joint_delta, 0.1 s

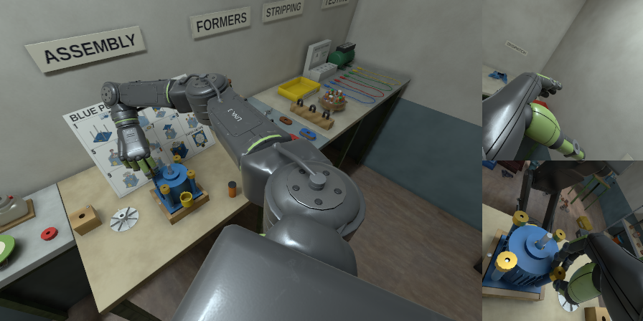R joints 87 42 -100 49 127 -107 -131, 480 -338 961, -5 6 -100, -75 65 8, 13, tips 13 32 123, 30 59 124, 10 63 125, -10 42 56, -22 42 51. L joints 14 109 26 137 43 -73 150, 434 336 1411, 95 -26 -16, -30 -91 -29, 96, tips 15 12 123, 21 -106 124, 4 -106 125, -13 -107 122, -28 -104 102. Torso joints 457. Base. Head -65 45. Camera 58 -73 1428, 30 -64 -71, -91 -43 0

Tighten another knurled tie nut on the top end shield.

R500502500504500500502487t514534484i491486494m496484492r500501499l500501499 L501499500500500500499500 B500500500
